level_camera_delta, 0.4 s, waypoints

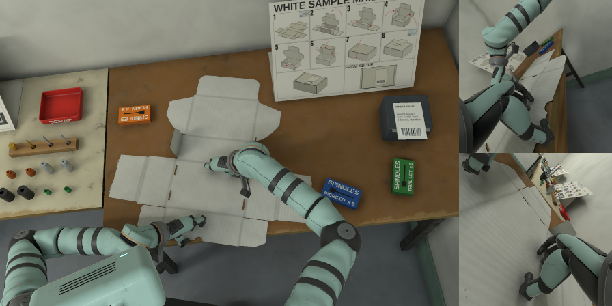R -124 1188 507, 2 99 14, -95 -2 31, 26, tips 13 13 90, 13 66 92, 5 37 62. L -200 1185 329, 26 97 3, -73 21 -64, 27, tips 17 -11 91, 13 -65 91, 5 -36 62. Base. Camera 1189, -8 90 43, 100 9 0

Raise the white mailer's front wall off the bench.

R500511499499501501502t504499502i500502502m500500500 L501495503530499488496t494496499i500500500m500500500 B500500500
